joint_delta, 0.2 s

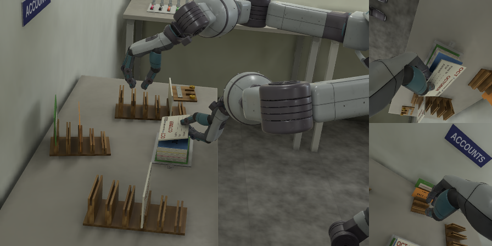R joints 119 28 -84 94 50 -78 69, 873 6 252, 13 1 -99, 99 0 13, 15, tips 22 40 153, 33 75 154, 9 76 155. L joints 120 34 -111 118 45 -49 -105, 717 -59 89, 80 -54 -26, 28 -4 96, 0, tips 21 -47 153, 30 -65 155, 5 -67 154. Torso joints 408. Base. Camera 710 1671 907, 1 -91 -42, -100 -5 8

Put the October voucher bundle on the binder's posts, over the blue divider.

R500500500500500500500499t500500500m500500500 L498501500501497500501501t507464484i498525488m501511495 B500500500
